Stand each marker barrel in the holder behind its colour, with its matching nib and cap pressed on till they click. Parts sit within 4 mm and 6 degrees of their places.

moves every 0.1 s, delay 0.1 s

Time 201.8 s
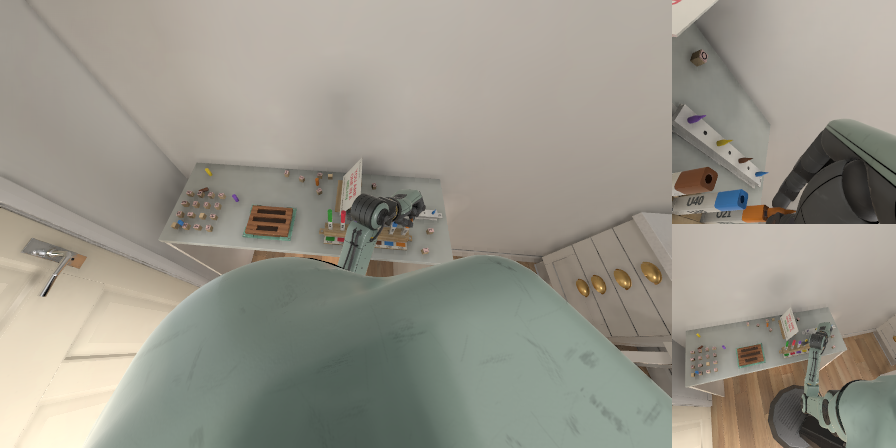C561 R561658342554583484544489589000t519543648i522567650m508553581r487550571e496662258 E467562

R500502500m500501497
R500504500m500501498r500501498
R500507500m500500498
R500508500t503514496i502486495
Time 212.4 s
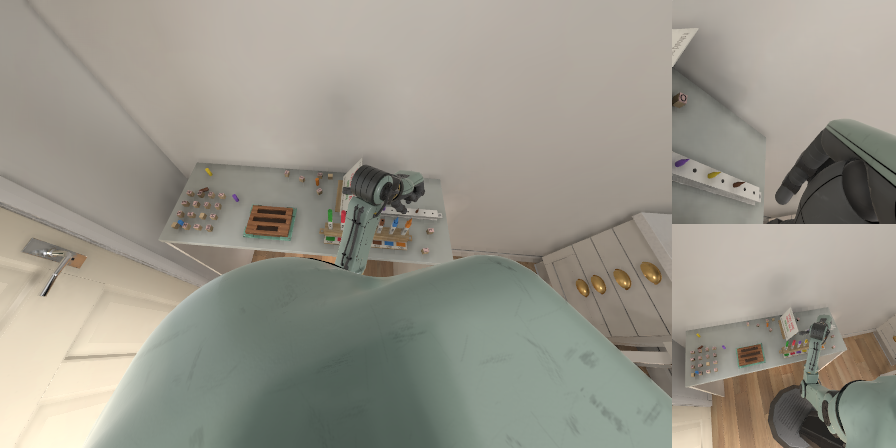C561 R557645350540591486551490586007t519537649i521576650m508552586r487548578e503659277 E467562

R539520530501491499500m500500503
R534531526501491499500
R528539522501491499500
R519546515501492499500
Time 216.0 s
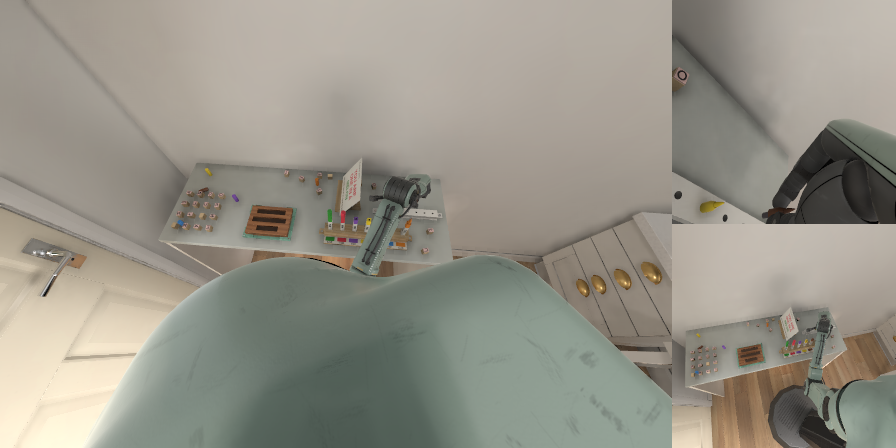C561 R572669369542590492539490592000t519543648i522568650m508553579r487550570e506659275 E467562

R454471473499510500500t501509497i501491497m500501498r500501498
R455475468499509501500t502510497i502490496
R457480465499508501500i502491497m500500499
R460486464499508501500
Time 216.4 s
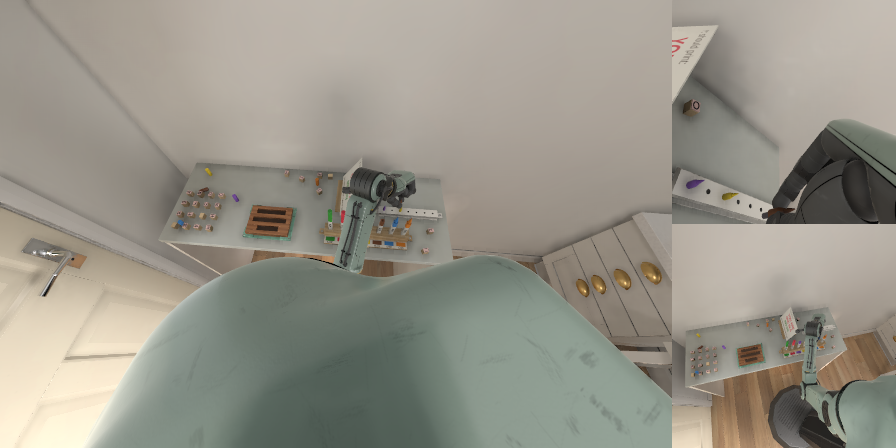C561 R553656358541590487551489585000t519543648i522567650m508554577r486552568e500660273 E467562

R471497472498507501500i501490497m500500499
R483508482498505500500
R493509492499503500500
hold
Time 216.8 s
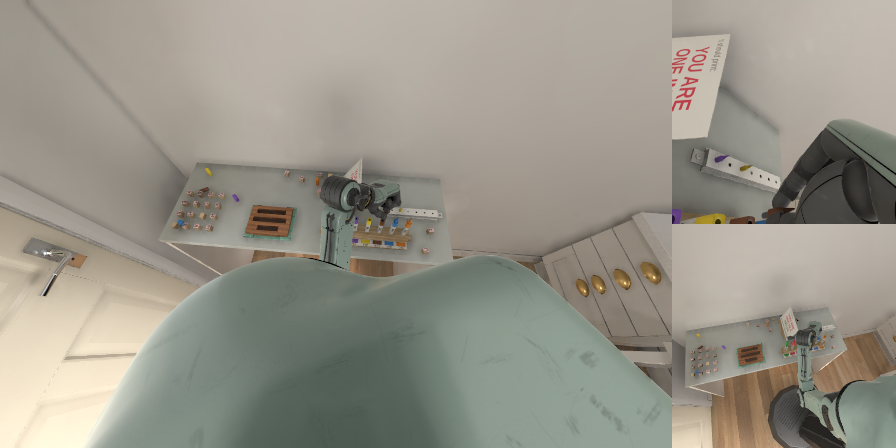C561 R540654346539590482559490580000t519544648i522567650m508554576r486552568e495661267 E467562

hold
hold
R499502499501500501500
R498504498502501501500
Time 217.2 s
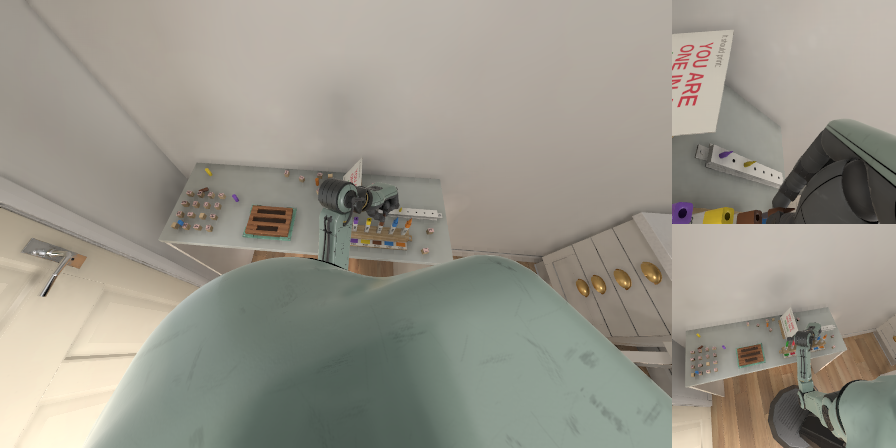C561 R539654345539590482560490579000t519544648i522567650m508554576r486552568e495662266 E467562

R501505498
R503505500501500500500
R502504501
R500504500
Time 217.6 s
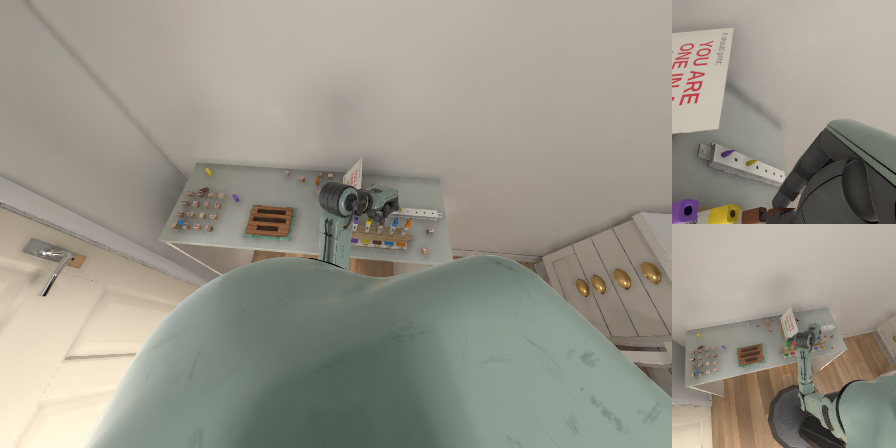C561 R539657345538591483561489579000t519544648i522567650m508554576r486552568e495662263 E467562

hold
hold
hold
R500501500t503516495i503485494m500499501r500500501
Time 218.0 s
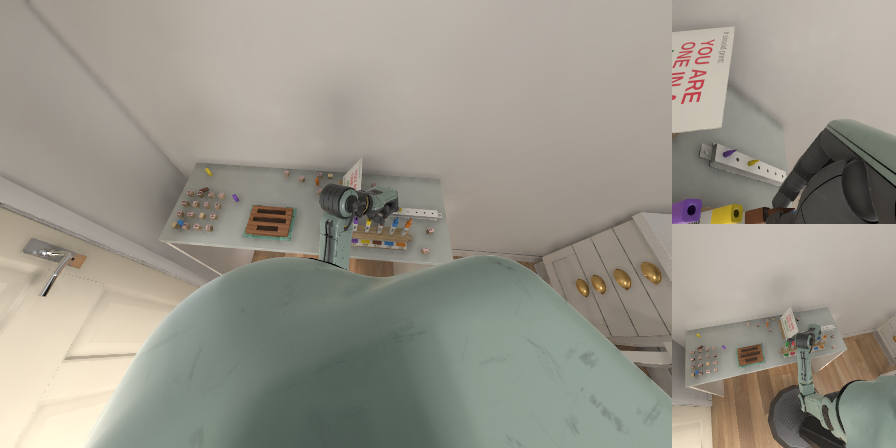C561 R539658345538591484561489579000t519544648i522567650m508554576r486552568e495662262 E467562

R500502500t504524491i505476490
R500502500t504526490i505475489
R500502500i505475489m500501500r500500499
R500504500m500501499
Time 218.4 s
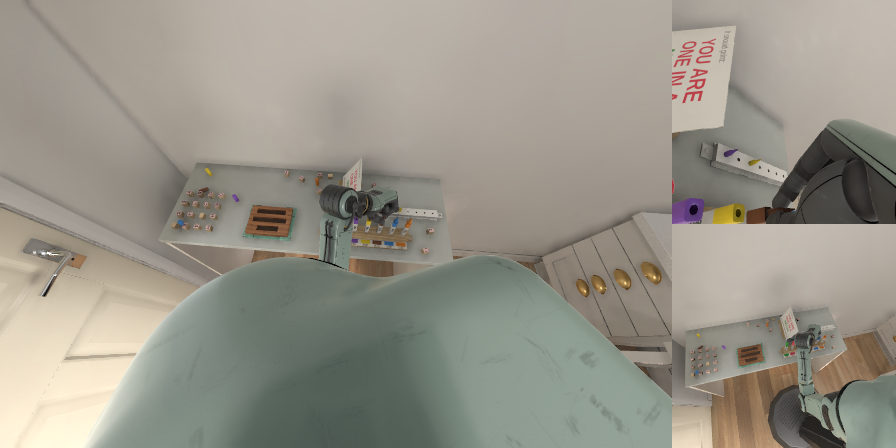C561 R539658345538591484561489579000t519544648i522566650m508553577r486552569e495662262 E467562

R500507500
R499508500
R499509500
R500509500
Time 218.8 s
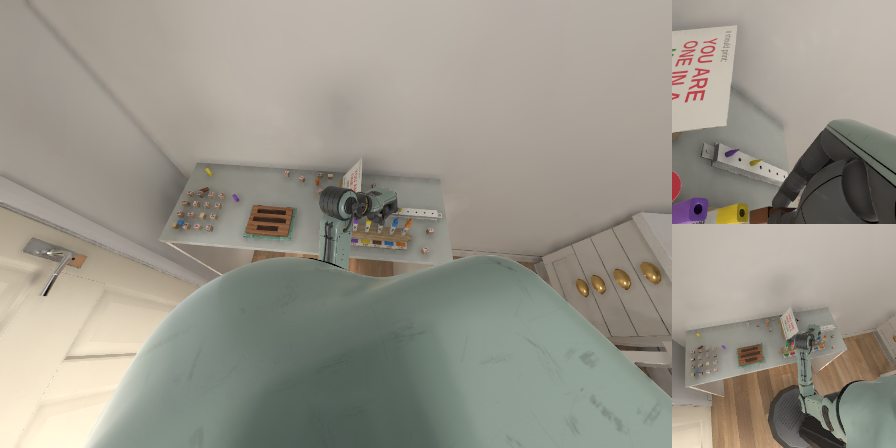C561 R539659345538591484561488579000t518545648i522567650m508554576r486552568e495662261 E467562

R501509500
hold
hold
R500505499t503519493i503480492
R500501500t501507498i501493498
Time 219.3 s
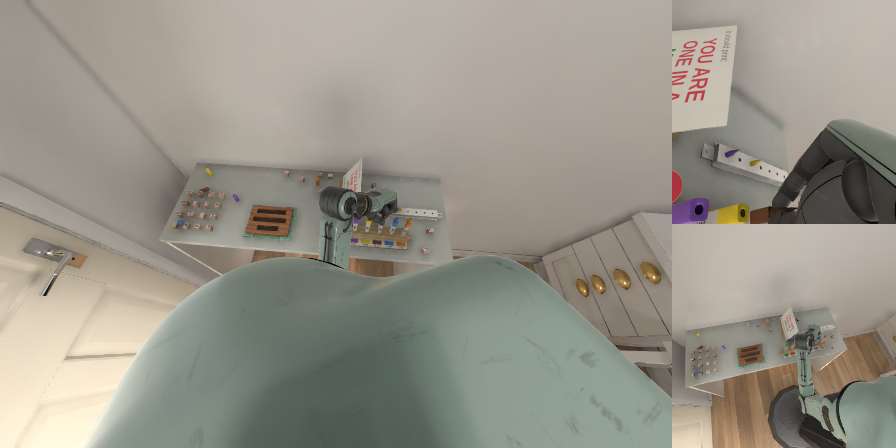C561 R539659345538591485561488579000t518545648i522567650m508554576r486552568e495662261 E467562

R501501500t500499500i500501500
R501500500
R499496499
R499490500t500499500i500500499
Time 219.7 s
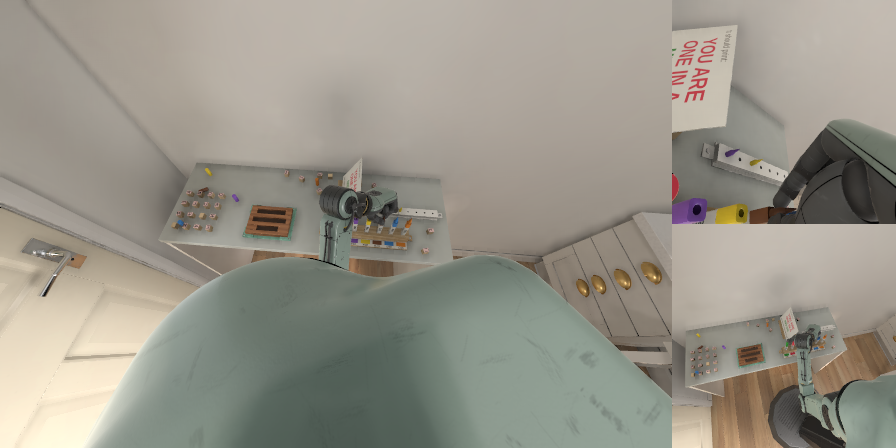C561 R539659345538591484561489579000t518543648i522569650m508554576r486552568e495662261 E467562

R498480501500499500500t500498500i500502500
R499472504500497500500t501494500i499507500m500498503r500499503
R511470515499493500500t501494500m500499504r500497507
R526475526498489500500t501497500m500499509r500497508
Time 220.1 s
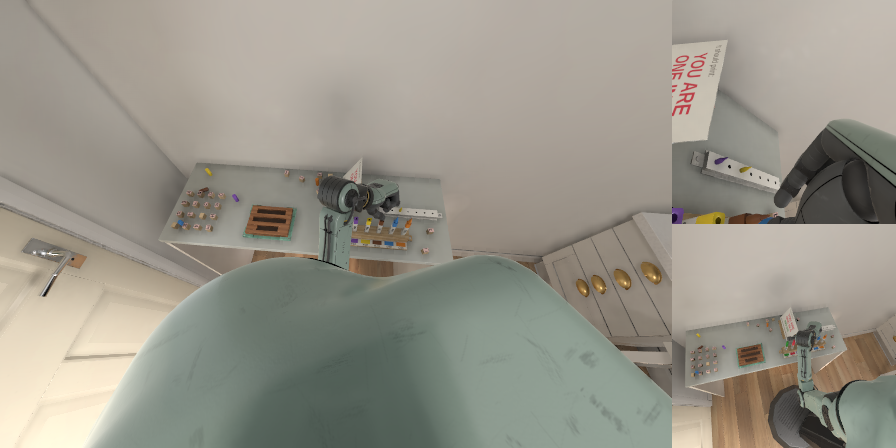C561 R539649346539591485558489581005t518539648i521573650m508553578r487551570e495661267 E467562

R536492534499488499500i500501500m500501506r500499507
R540510537499488499500t501500500m500500504r500500505
R538526535499489500500m499500503
R532538530500490500500
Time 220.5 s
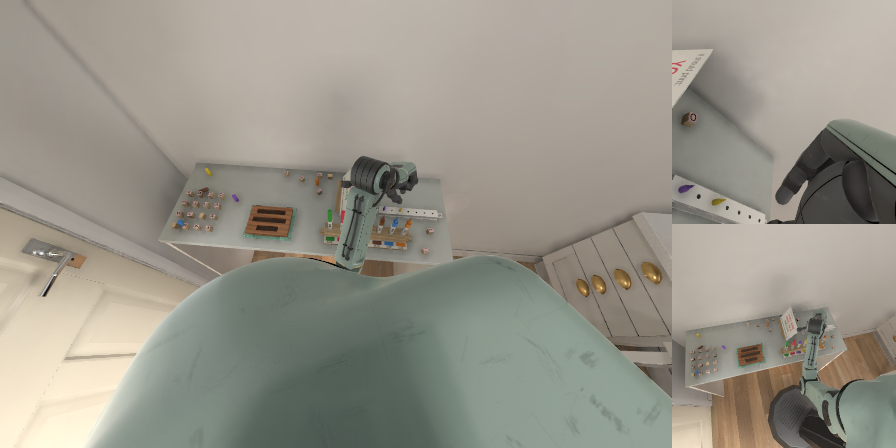C561 R555648361541591489542491590008t519537648i521576650m508553585r487549578e502658280 E467562

R522549521501491499500m500500503r500500501
R513554512501492499500m500500503
R505548505501495499500
R500536501502497499500
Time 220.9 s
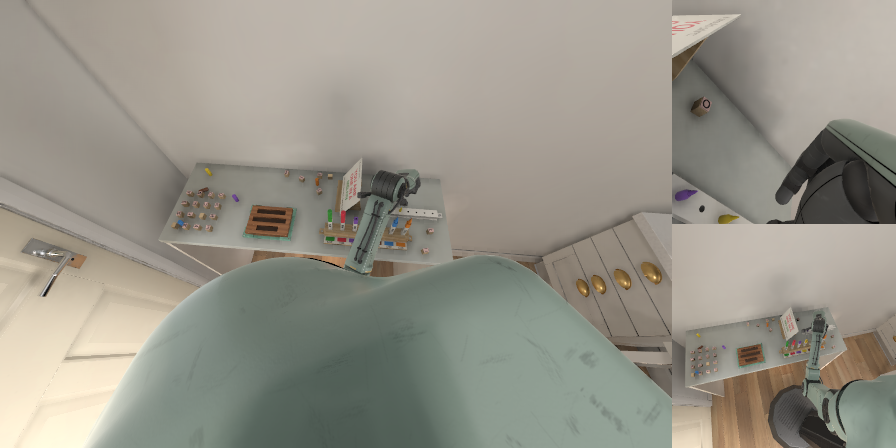C561 R564669370542590493531492595008t519537648i521576650m508553589r487548580e505659276 E467562

R498521499
hold
hold
hold
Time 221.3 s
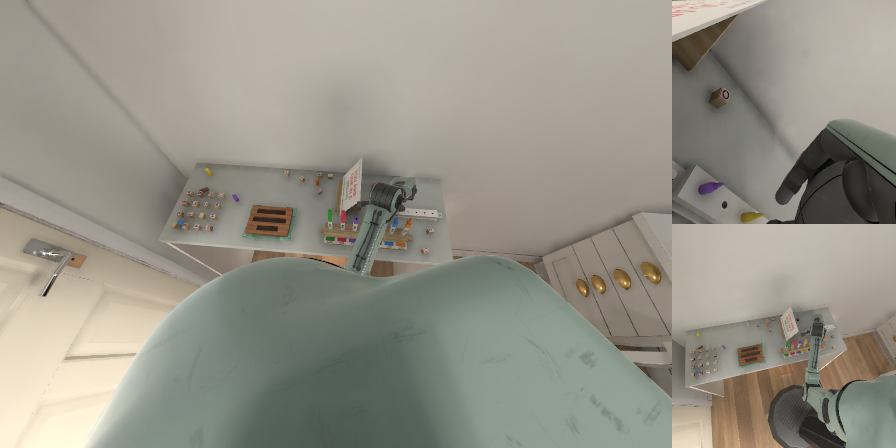C561 R564676370543590496529491595008t519537648i521576650m508553589r487548580e503660270 E467562

hold
R500500500
R500502500
R500506500
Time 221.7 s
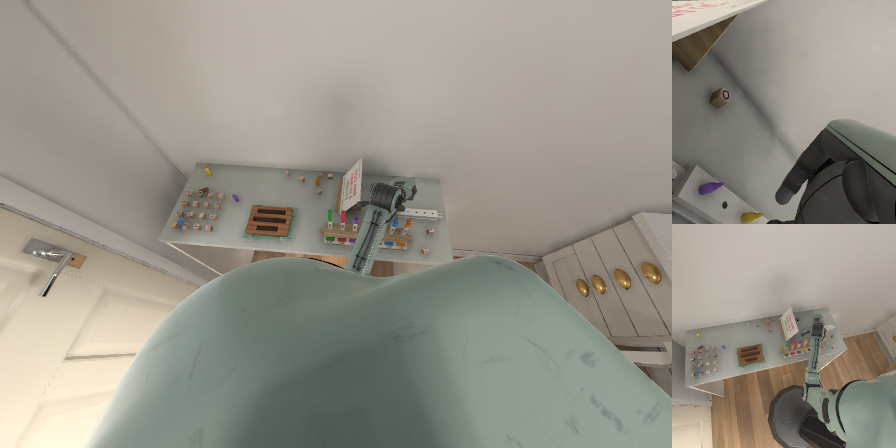C561 R564676370543590496529490595008t519537648i521576650m508553589r487548580e503660270 E467562

R500510500500500501500
R500513500
R500515500
R500514500
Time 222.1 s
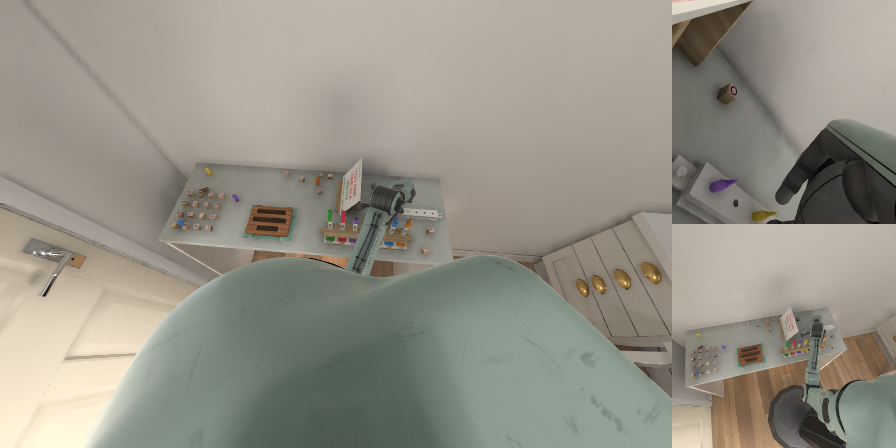C561 R564681370542591496530491595008t519537648i521576650m508553589r487548580e502661269 E467562

R500511500t500502500i500497500
R500508500t500504500i500495500
R500505500i500495500
Rt500503500i501494500
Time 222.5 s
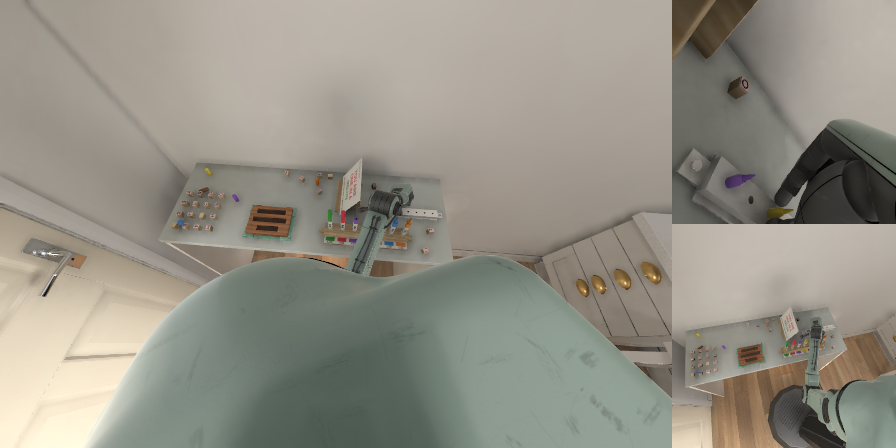C561 R564685370542591496530491595004t519540648i521572650m508553589r487548580e501661268 E467562

Rt500503500
Rt500503501i500499500
Rt500504500
Rt501501499i501495498
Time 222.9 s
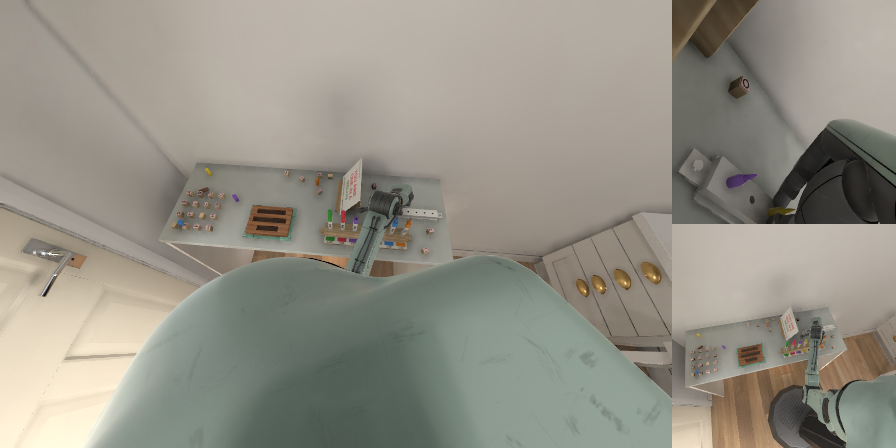C561 R564685370542591496530491595000t519542649i521570651m508553589r487548580e501661268 E467562

Rt501504498i501491497m500500498r500500498
Rt501508497i502487496m500500496r500500496
R500498499
R500494499m500500496r500500496
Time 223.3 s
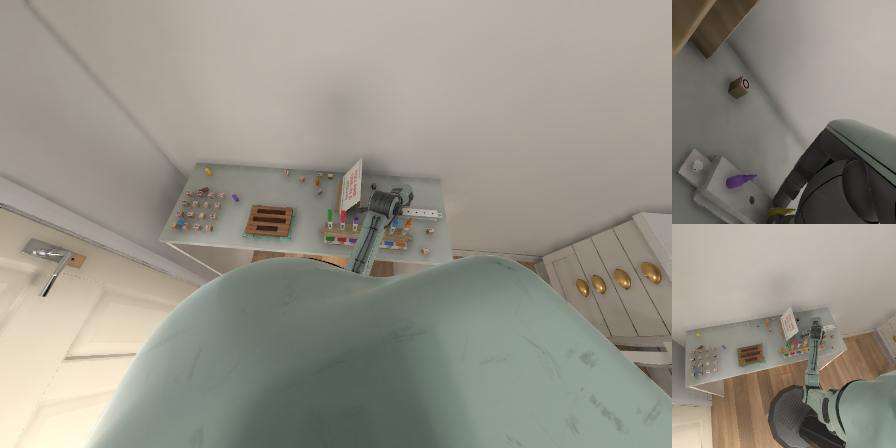C561 R564685370542591496529491595000t519542648i522569650m508553586r487549577e501661267 E467562

R500487500m500500496r500500497
R499480502500501500500m500500496r500500497
R492472502500502500500t501506498i501494498m500500496r500501497
R479464502500504500500t501503499i500497499m500500496r500501497
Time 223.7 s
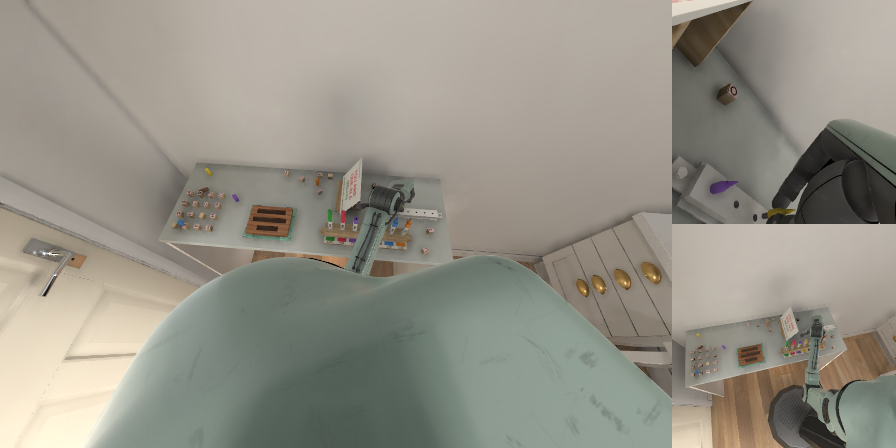C561 R563678370542590495530491595000t519542648i522566650m508553582r487549573e502661269 E467562

R468460496500505500500t501504499r500501498
R461462486500506500500t502506499i501495499m500500499r500501499
R459467477500506500500t501507498i501494498r500501499
R459472469499505500500t501508498i501492498m500501499r500501498
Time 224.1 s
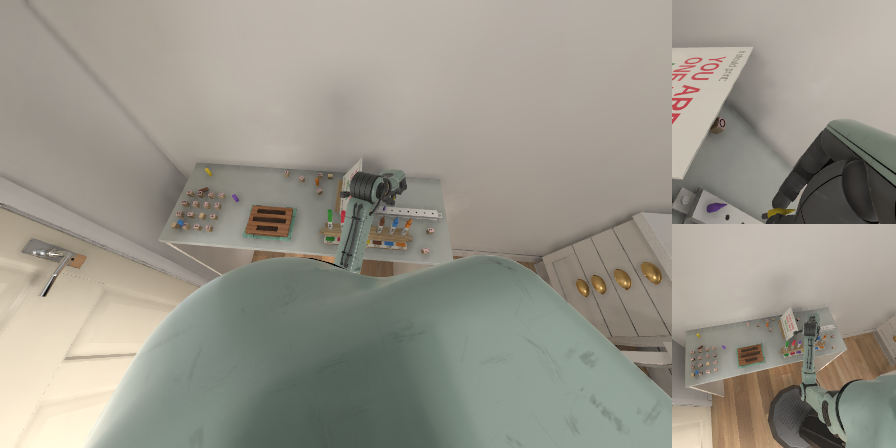C561 R549662366542590493537490592000t519542648i522567650m508553578r487550570e500660272 E467562

R460476464499504501500t501508498i501491497m500501498
R462481462499504501500t501509497
R469490466499504500500r500501499
R480503475499503500500t501510497m500500499
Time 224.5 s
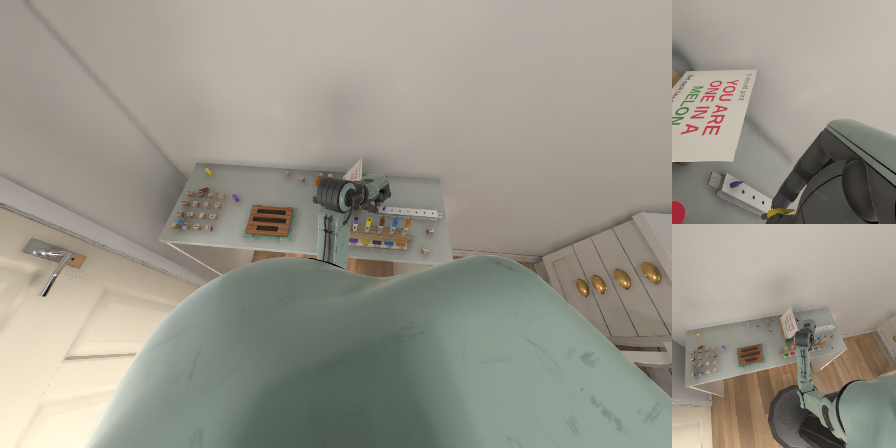C561 R532652351542590491543489590000t519542648i522566650m508554577r487551568e495661267 E467562

R490509486498502501500
R496506494
R499502499499501500500t501508498i501493498
Rt501505499i501496499
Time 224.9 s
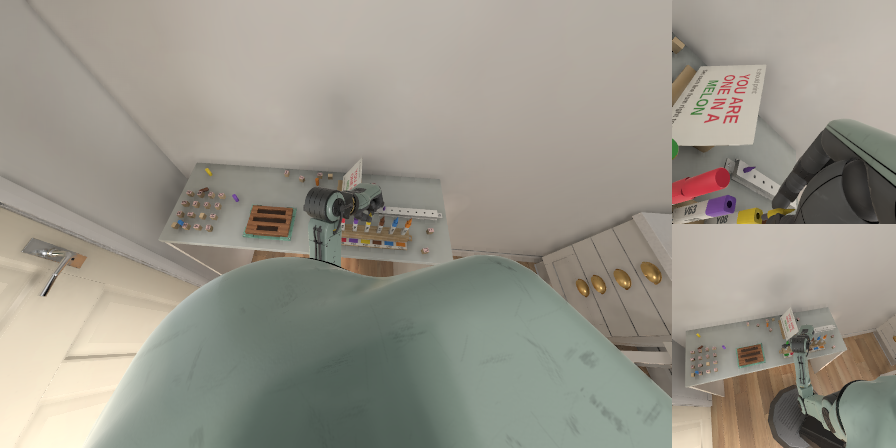C561 R528655346541591489545490589000t519542648i522566650m508554576r486552568e493662260 E467562

Rt501504499i501497499m500499502r500499501
R500500500501500501500m500499503r500499503
R501501500502500501500m500499503r500499503
R500502500503500501500m500500502
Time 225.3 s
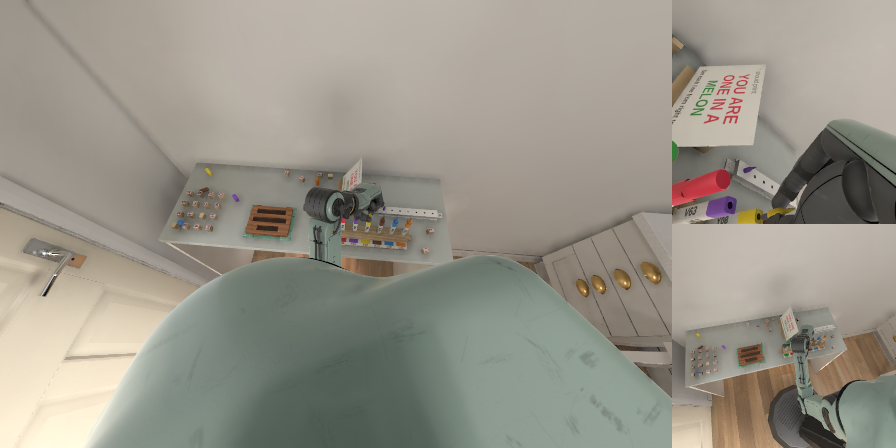C561 R528655346541591490546490588000t519542648i522567650m508553578r487551570e493662260 E467562

R498502499504500500500
R499502499504500500500
R502504500
R503505501
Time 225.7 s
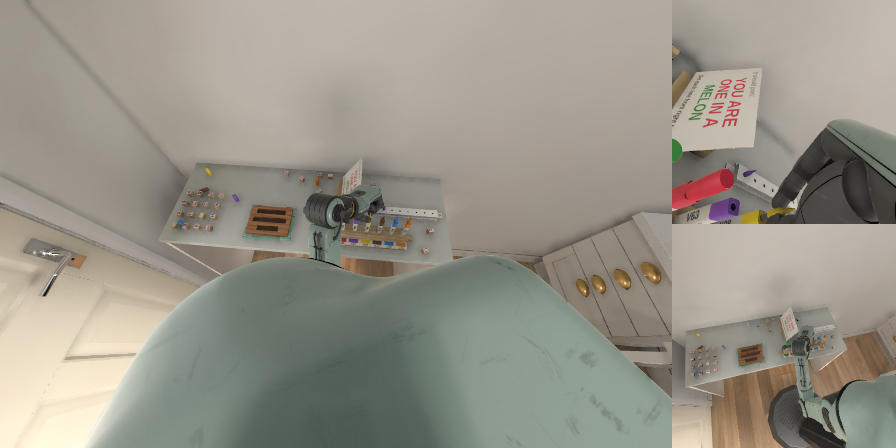C561 R528656346540591494546485588000t519542648i522567650m508553580r487551571e493663256 E467562

R502505501
R500503500
hold
hold
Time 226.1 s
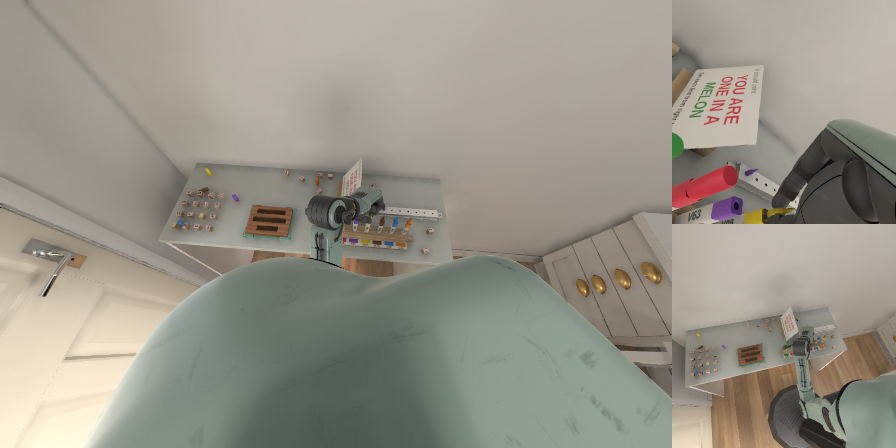C561 R528658346540591494546486588000t519542648i522567650m508553580r487551571e493663255 E467562

hold
hold
hold
R500501500t501505499i500494498m500500501r500499501
R499502500t501509498i501490497m501500500
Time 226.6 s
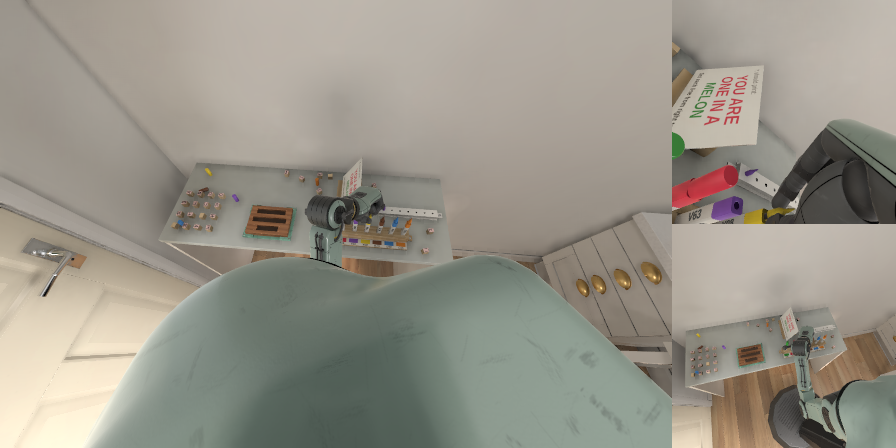C561 R528657346540591494546486588000t519542648i522567650m508553580r487551571e493663255 E467562

R499503500t501511497i501489496m500500498r500500498
R500503500t501513496i502488496m500501497
R500504500m500501497r500501497
R500506500t502513496r500501498
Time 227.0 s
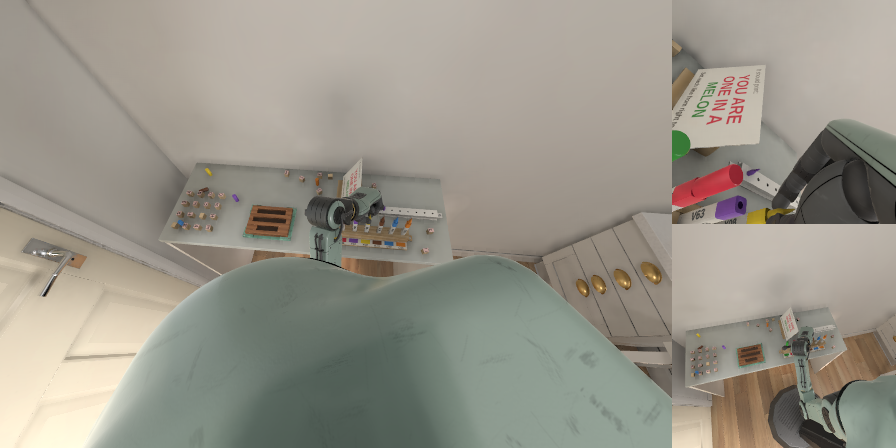C561 R528658346540591494546485588000t519542648i522565650m508554578r487550570e493663254 E467562

R500508500t503515495i502486495
R500509500t504518494i503483493m500500499
Rt505519493i503480492
Rt506521493i504478491
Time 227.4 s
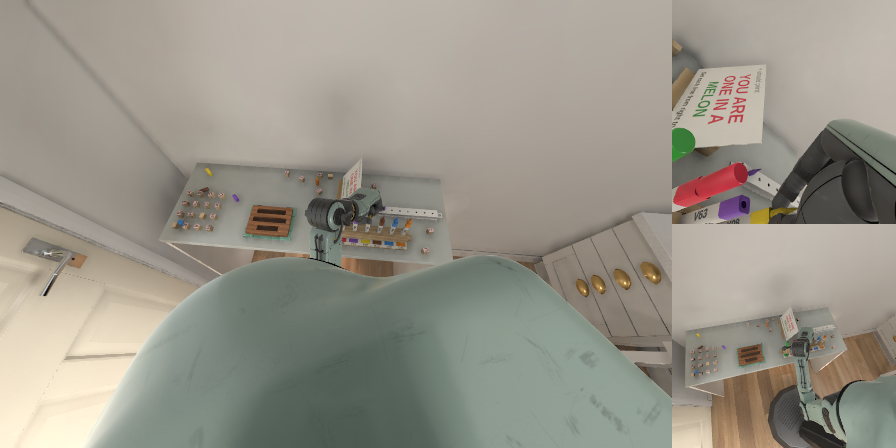C561 R528660347540591495546485588000t517544648i522566650m508554576r486551568e493663253 E467562

Rt507524491i505475489
Rt507525491i505474489
Rt506519494i504480492
R501504499t502506498i501493498
R501502499t500499500i499500500
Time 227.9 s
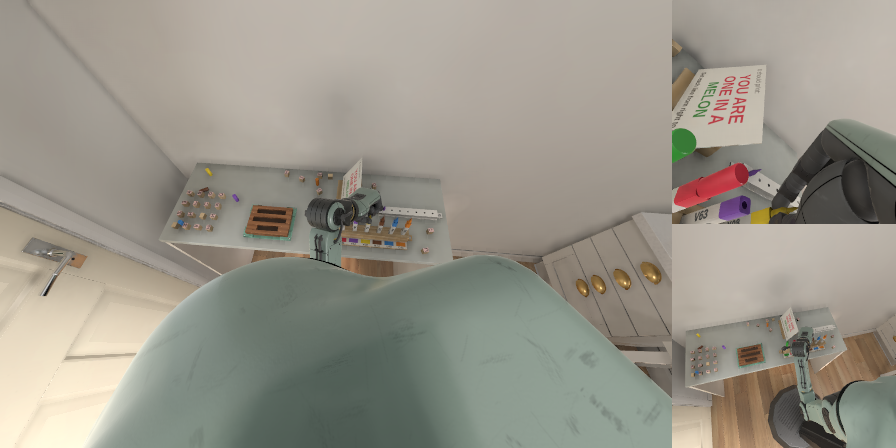C561 R528660347540591495546485588000t517544648i523566650m508554576r486551568e493663253 E467562

R501501500i499501500
R500500500t500501500i500499500
R499496500i500499500
R499491500t500499500i499501499
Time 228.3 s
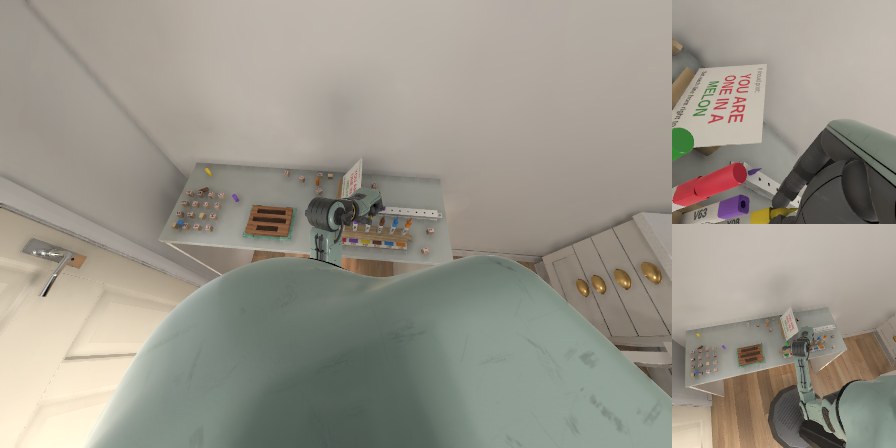C561 R528659346540591494546486588000t516542648i522568651m508554576r486551568e493663253 E467562

R498482501500501500500t501495500i499506499m500500502r500499501
R495474503501503501500t502490500i498512498m500498505r500498506
R487472514501507503500t503491500i499510499m500496506r500499506
R478474528502510504500t502497500i499505500m500500506r500499507
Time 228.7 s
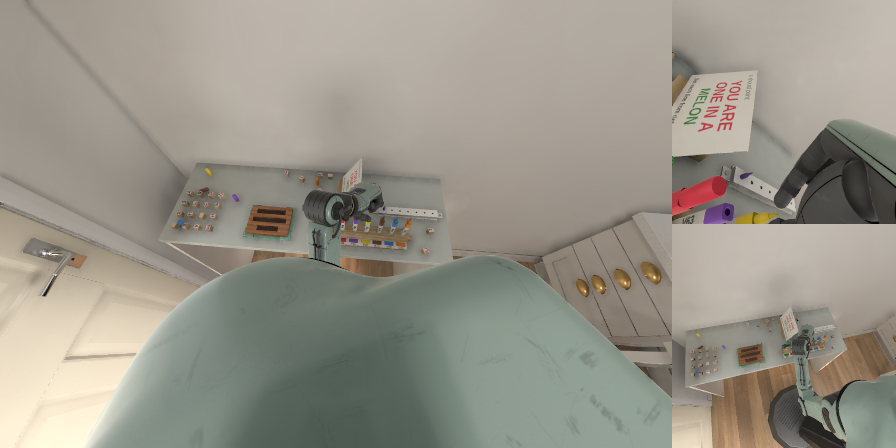C561 R527652347540592494547485587007t517537648i521573650m508553578r487550570e493662260 E467562

R470483539502511504500i500500501m500500505r500499506
R466492545502510504500m500499504r500499505
R465499546502509504500m499499504
R465503545502508504500
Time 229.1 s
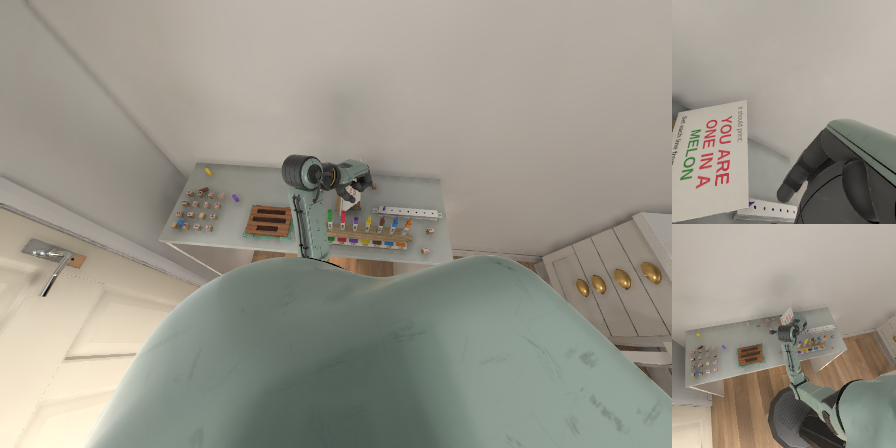C561 R515644362533594492561486578012t519534648i521578650m509551585r487548578e489657283 E467562

R465506546502507503500
R465509546502507503500m500501502
R465514545502507504500
R467518544502507504500
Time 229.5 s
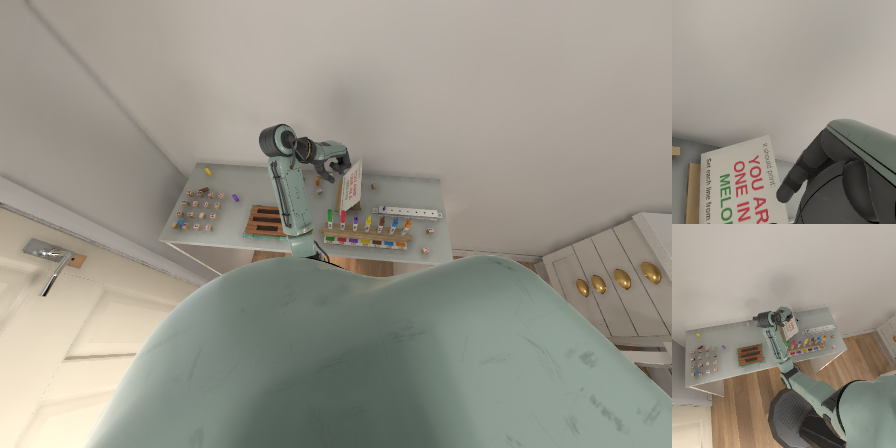C561 R499647382527596489571487569012t519534648i521578650m508551588r487548579e481649299 E467562

R470522540503507504500m500501501
R473527536503507504500
R478537529503508504500
R485545521503508504500
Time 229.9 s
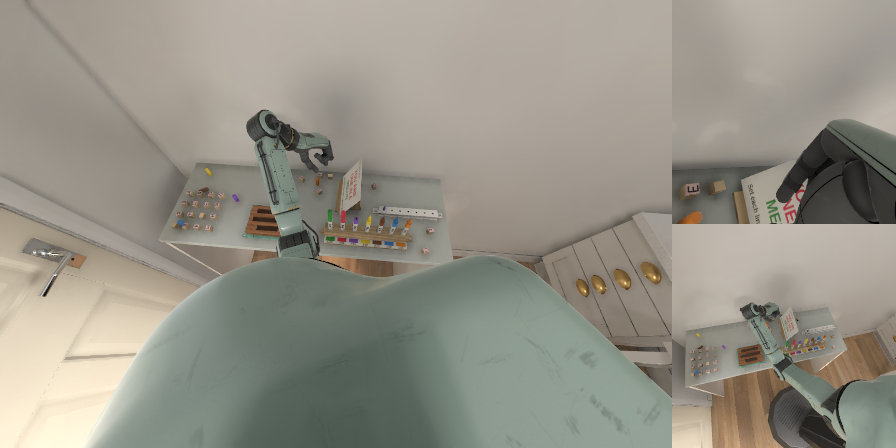C561 R485656400521597489579490560012t519534648i521578650m508552590r487548579e474640311 E467562

R492543511503505503500
R498534504502503502500
R500521500
R501508499
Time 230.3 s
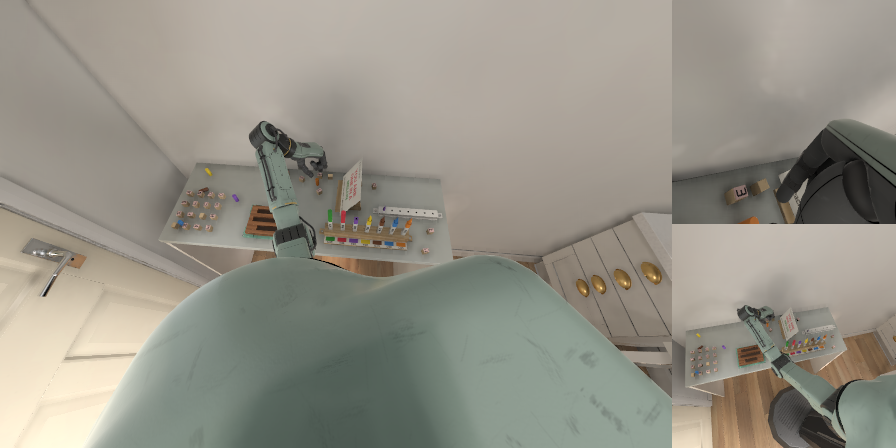C561 R481673406517598489585491552012t519534648i521578650m508552590r487548579e473638312 E467562

R500502499501500501500
hold
hold
hold
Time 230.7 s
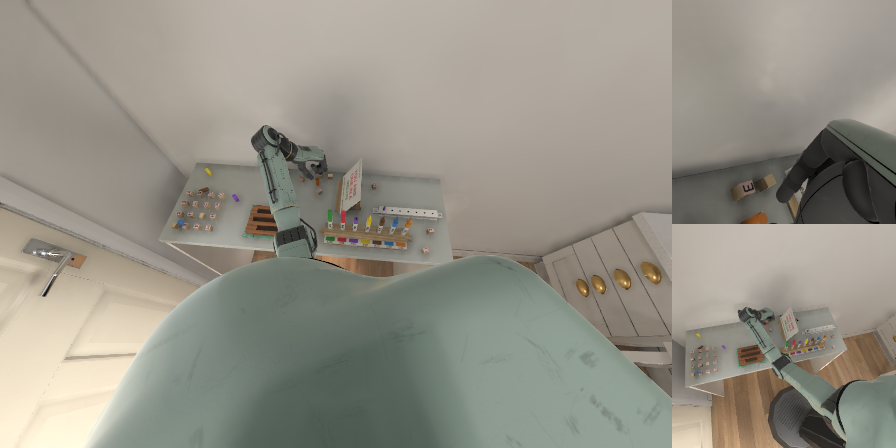C561 R481676406516598490585491552012t519534648i521578650m508552590r487548579e473639312 E467562

R501503500
R501508500
R501512500
R501514500
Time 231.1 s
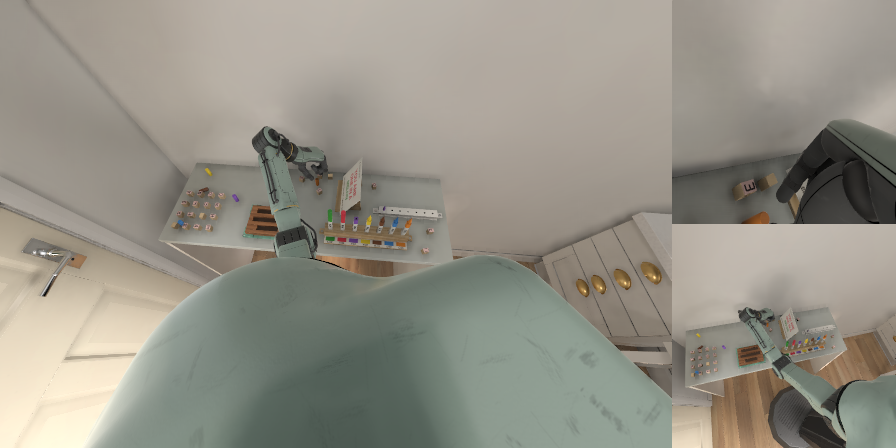C561 R481677406516598490585491552012t519534648i521578650m508552590r487548579e473639312 E467562

R500515500
R500513500i500498500
R500509500t500504500i500495500
R500506500500500500500t500507500
